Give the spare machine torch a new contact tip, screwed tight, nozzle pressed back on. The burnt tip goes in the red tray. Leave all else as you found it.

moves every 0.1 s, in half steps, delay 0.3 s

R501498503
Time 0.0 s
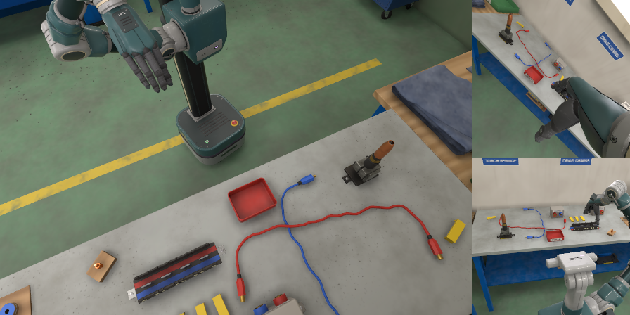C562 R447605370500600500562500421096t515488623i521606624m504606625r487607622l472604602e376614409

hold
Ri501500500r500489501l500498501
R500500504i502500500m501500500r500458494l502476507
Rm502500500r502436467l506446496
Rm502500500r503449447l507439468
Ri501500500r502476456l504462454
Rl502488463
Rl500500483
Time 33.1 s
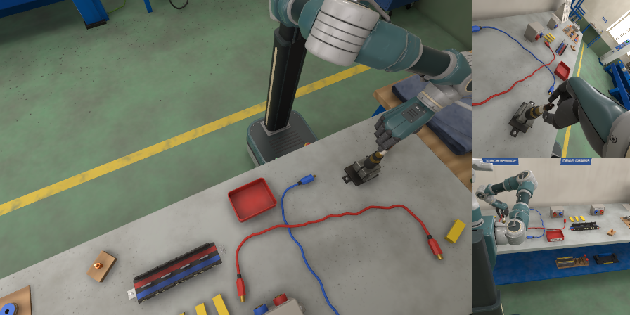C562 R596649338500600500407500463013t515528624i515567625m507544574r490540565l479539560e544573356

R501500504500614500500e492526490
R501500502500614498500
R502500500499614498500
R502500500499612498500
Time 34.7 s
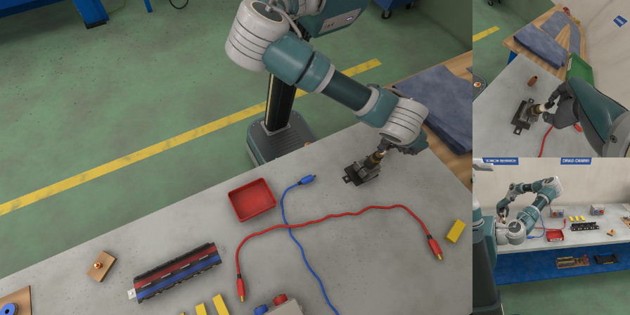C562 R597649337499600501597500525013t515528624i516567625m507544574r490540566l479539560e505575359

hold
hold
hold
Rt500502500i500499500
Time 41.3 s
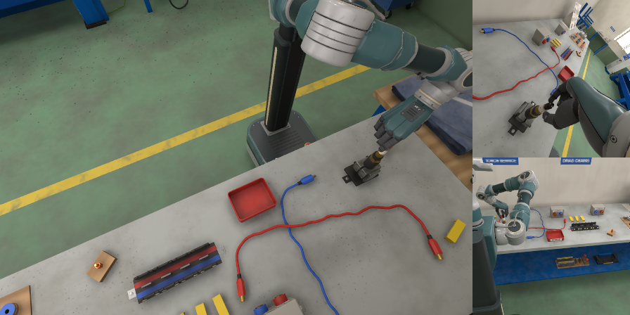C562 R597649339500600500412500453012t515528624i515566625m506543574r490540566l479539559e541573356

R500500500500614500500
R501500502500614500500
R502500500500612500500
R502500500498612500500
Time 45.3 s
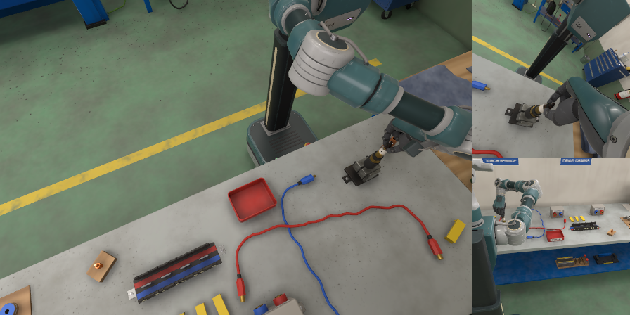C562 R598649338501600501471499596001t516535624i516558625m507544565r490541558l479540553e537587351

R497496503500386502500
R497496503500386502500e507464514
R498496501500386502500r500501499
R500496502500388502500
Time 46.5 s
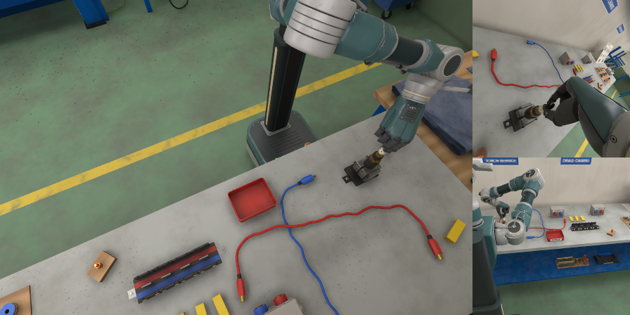C562 R597649338499600500465500406002t516534624i516557625m507545563r490543556l478542551e532569357

R504498501500394500500
R504498501502402499500
R504498501502412499500
R504498501502424499500e461516509
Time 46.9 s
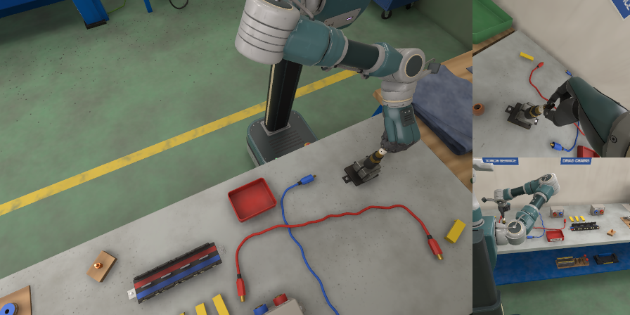C562 R597649337499600499544500410002t516534624i516557625m507545563r490543556l478542551e510572358

R504498501501448496500
R502496500501476496500
hold
hold
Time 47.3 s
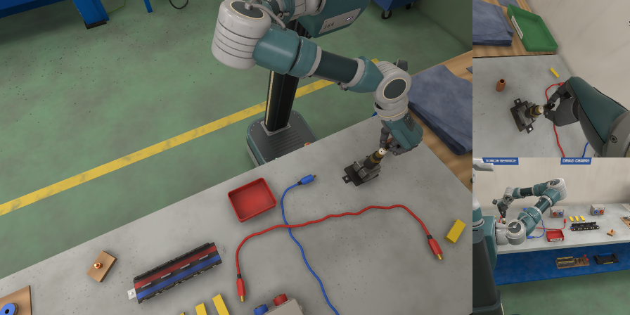C562 R597649337499600499587500451002t515534624i516557625m507545563r490543556l478542551e499577360

Rt499514495
Rt500507498i501494498
R501498502t500499500i500501500
hold
R501498502500506500500t500499500i500502500
R501500502500530500500t500499500i500502500
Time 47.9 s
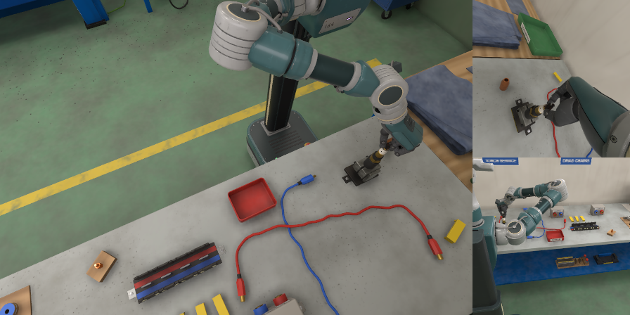C562 R597648337501600500590499456003t516533625i516557625m507545563r490543556l478542551e497578361

R501500504500556502500t500497500i499503500
R501500504500578502500t500495499i499506500m500501503r500498503l500499501e528508484
R501498504498594500500t499496500m500500505r500498506l501498505e545522476
R499500504498606500500t500498500i500504500m500499508r500499505l500498504
R501498504498612500500i500502500m499499505r500500503
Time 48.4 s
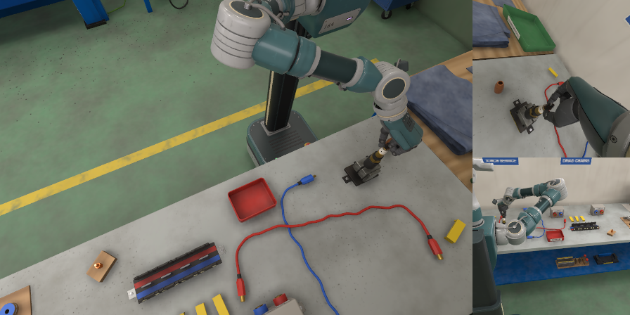C562 R597649337500600500579500438007t516531625i516560625m507545563r490543556l478542551e499576360

R501498506498614500500t500501500m499501503r500500502l501498503
R499500506500614502500m500500502r500500502e611480491
R499500506500614502500m500500502r500500502l501499503
R499498506500616502500m500500502r500500502e598494501
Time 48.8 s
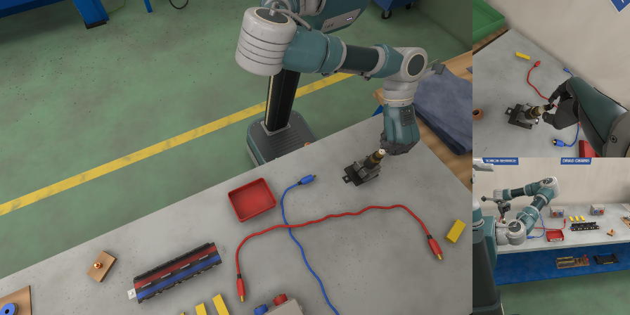C562 R597648337501600500518500402013t515527624i515565625m507544570r490541561l478540555e513577356

R498500508500616502500m500500502r500500502e591492507
R499500506500616502500r500500502l500501501e581486513
R501498506501614502500e569494512
R501498504500614500500l500501501e555500511
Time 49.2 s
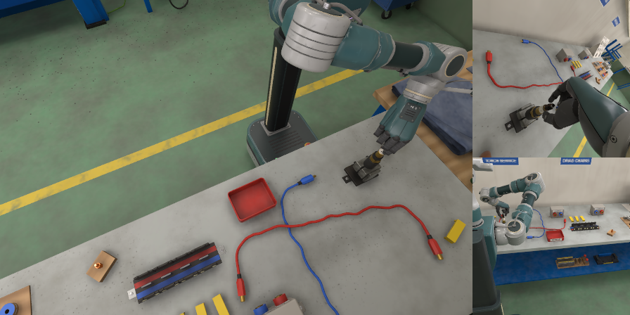C562 R597648338501600500440500420013t515528624i515566625m506544572r490541564l479538558e534575355

R501500502500614500500
R501498502500614500500
R501500502500614498500e501530488
R501500502499614498500
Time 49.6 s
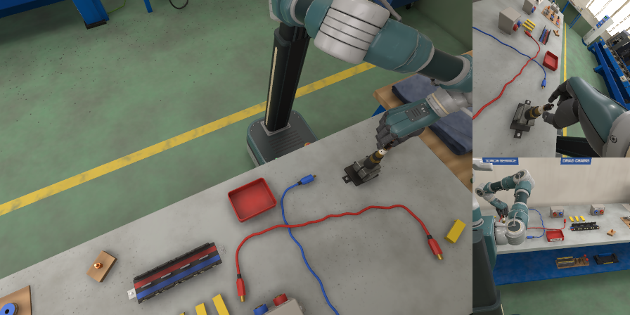C562 R596649338500600500400500491012t515528624i515566625m506544574r490541566l479539559e548573357

R503500503498614500500
R502500500500614500500
R502500499500614498500
R502500500499614498500
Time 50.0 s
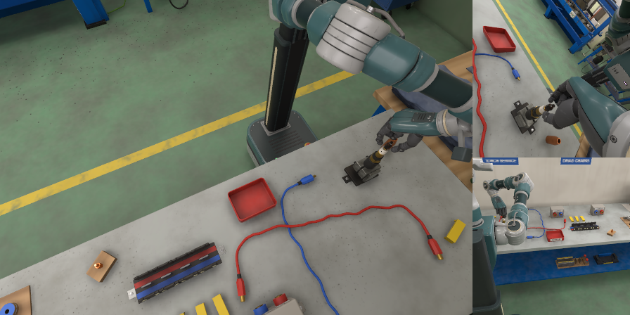C562 R597648338500600500426500567012t515528624i515566625m506544574r490541566l479539559e548578355

R501500502498614500500
R501500502498614500500
R501500502499614498500
R501500502497614497500e393494518
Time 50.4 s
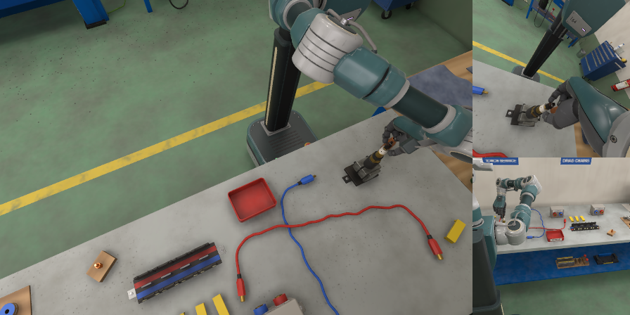C562 R597648337500600500499500600012t515528624i515566625m506544574r490541566l479539559e536580353

R500500502497612497500e396498523
R500498502497610497500e417480530
R501498504497598497500e445464532
R503498507497580497500
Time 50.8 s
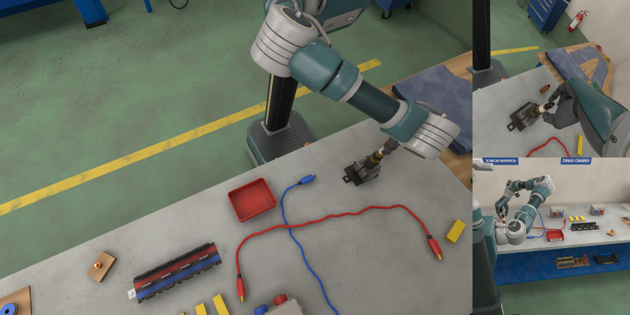C562 R598649337499600500573500568012t515528624i515566625m506544574r490541566l479539559e515577355

R503498505499548498500
hold
R500500502498504500500
hold
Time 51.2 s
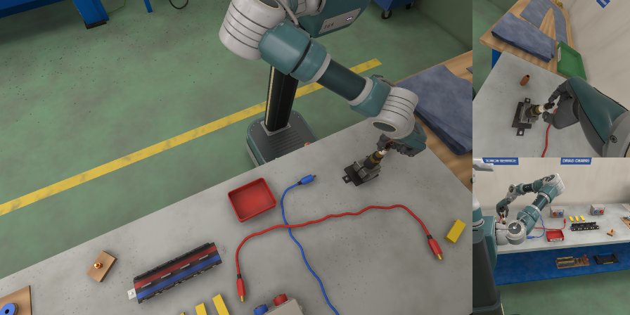C562 R597649337500600500600500504012t515528624i515566625m506544574r490541566l479539559e504570361

hold
hold
hold
R503500505t500505500i500496500
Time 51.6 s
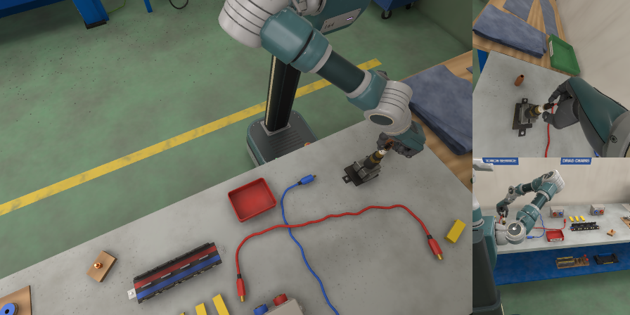C562 R597649337501600500600499496012t515528624i515566625m506544574r490541566l479539559e504566363

R503500505500498502500
Rt500505500i500496500
R503498505t499505500i500496500
Rt499500500i500496500
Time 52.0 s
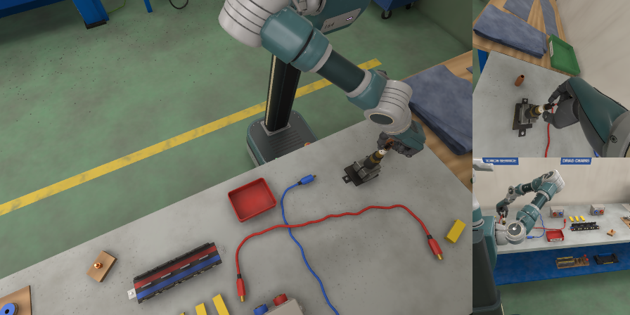C562 R598649337501600500600499496009t515530624i515564625m506544574r490541566l479539559e504566363

R501500504500498500500i501495500
Ri501495500
R501500502500494500500t501506499i500498499
R501500504500472500500t501511498i500494498m500499499r500500499l500500499
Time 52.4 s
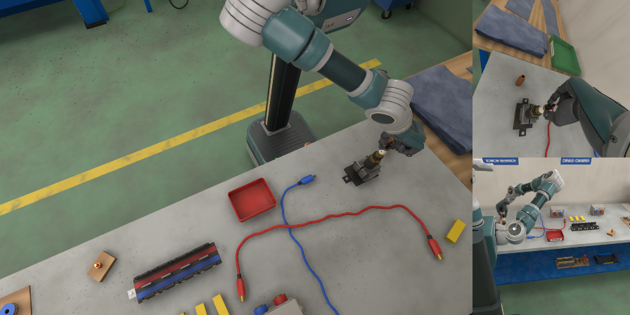C562 R598648337500600500600500497006t514531625i516560625m506544574r490541566l479539559e505566363

R501500504500444500500t501514496i501492496m500500497r500500497l501500497
R501500502502418500500t502514496i502490497
R503498503502398500500t501514496i502488496m500500497r500500497
R505498505502388500500t501514496i503486495m500500497r500500497l501500498
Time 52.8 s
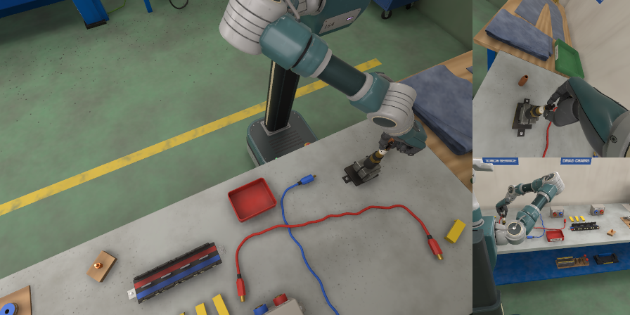C562 R598649338500600499599500511004t515533625i516558625m506544573r490541565l479539559e504569361

R503498505500386500500t500514495m500500497l500500498
R503498505500386500500m500500497r500500497l500500498
R501498504502386500500t499514495m500500497l500500498
R501498506501384502500m500500497r500501497l500501498
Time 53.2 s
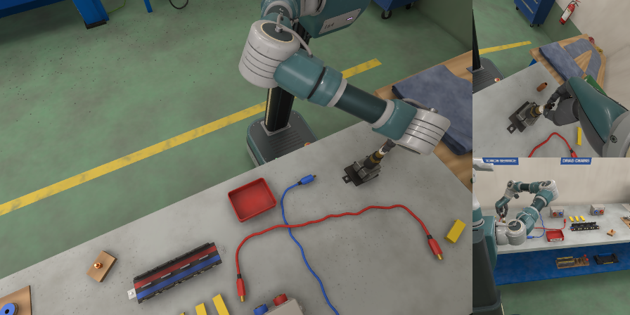C562 R598649337500600500567500574002t516534625i517558625m507544569r490541561l479539556e512583354

R499496506500384502500e596500502
R499496506498386501500m500500497r500501498l500501498
R499496506497386503500e574472516
R499496506497384503500e564450523
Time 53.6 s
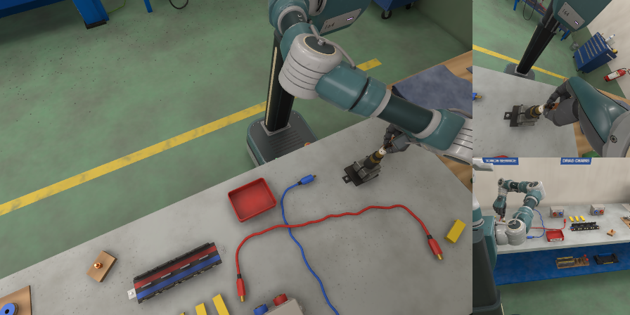C562 R598649338501600501491499600002t516534624i517558625m507544566r490541558l479540553e532588351

R499496506497384503500i501487495m500501499r499501499l500501499e548448524
R497496503500386502500
R497496503500386502500
R499496504498384501500
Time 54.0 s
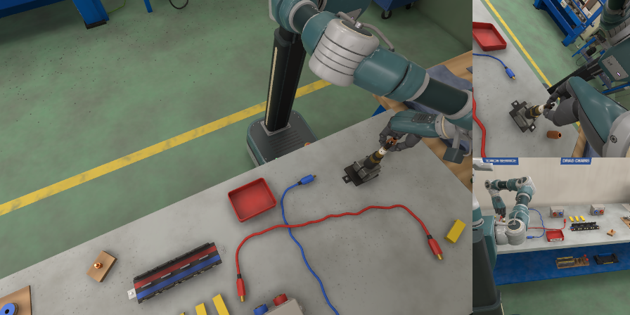C562 R597649339501600501420500561002t516534624i517558625m507544563r490541557l478541552e546582353

R500496502498384501500
R501496502498386501500
R501496502498386500500
R501496502498384500500
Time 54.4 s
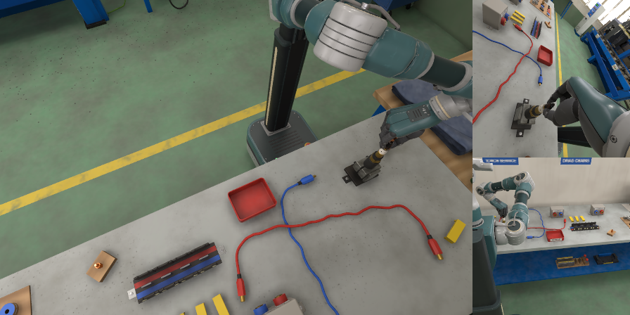C562 R597649339500600501402500483002t517534624i516558625m507545563r490542556l478541551e547576356

R502496500498384500500t497513496i502486495r500501499
R504496501500384500500e406490505
R504496501500384500500
R504496501500384498500
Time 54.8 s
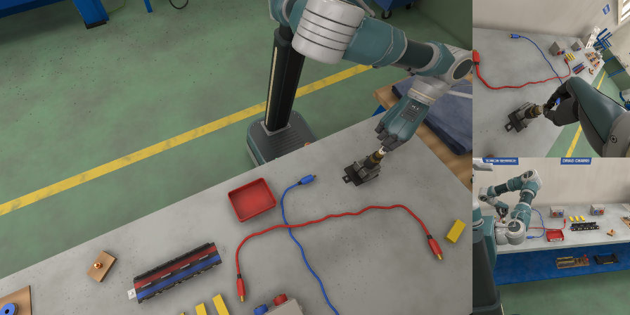C562 R597649338499600501446500416002t517535624i516558625m507545563r490542556l478541551e536571356

R504498501500386498500
R504498501499392498500e403524518
R504498501499400498500
R503498503500410498500
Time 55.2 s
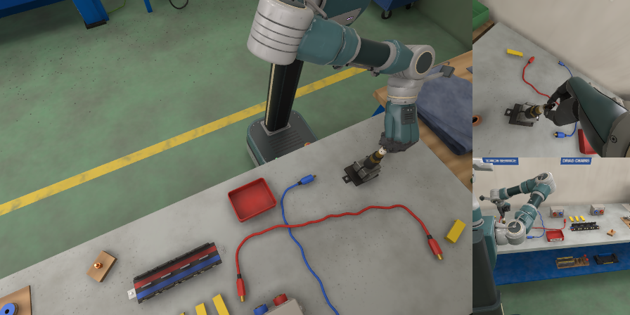C562 R597649338499600501524501403002t515535624i516558625m507545563r490543556l478541551e516572357

R503498503500420498500
R503498503501444496500
R503496503499474496500
hold
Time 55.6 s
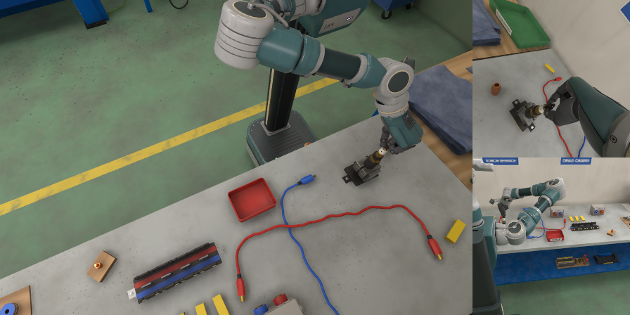C562 R597648337499600500580501440002t515535624i516558625m507545563r490543556l478541551e500577360

R503498503
Ri502487495
Rt500506498i501494498
Rt501500500i500501500
R503498503500502502500t500499500
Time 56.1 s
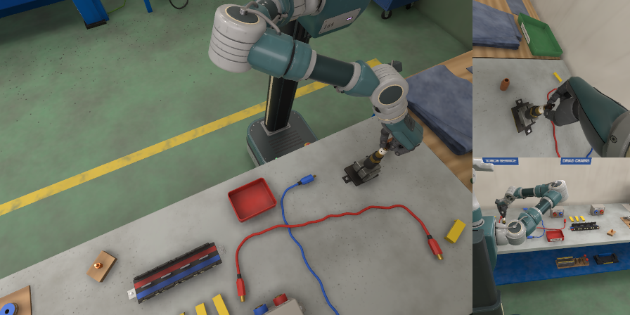C562 R597648337501600500590499456003t515534625i516557625m507545563r490543556l478541551e497579360

Rt500499500i500502500
R501500502500518500500t500499500i500502500
R500500502500544500500t500498499i499504500
R499500504500572500500t500496499i499506500m500501503r500499502l500499501e525494491
R501498504498592500500m500499507r500498506l501498505
R501498504498604500500t500498500m500499504r500499505l500499504
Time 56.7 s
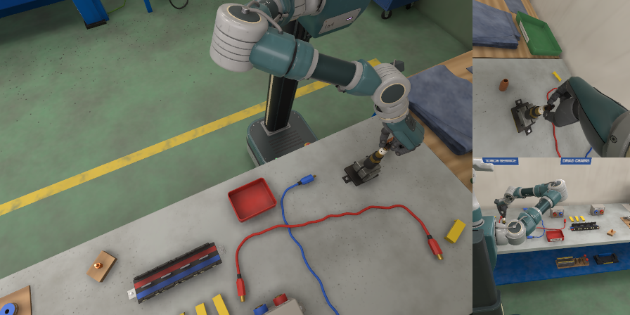C562 R598648337500600500587500451007t515531625i516559625m507545563r490543556l478541551e498578360

R501498504498610500500m500499506r500499503l500499503
R501498506498614500500m499501504r500498504l500500502
R499498506498614501500
R499500506500614502500m500500502l501500502e610482497
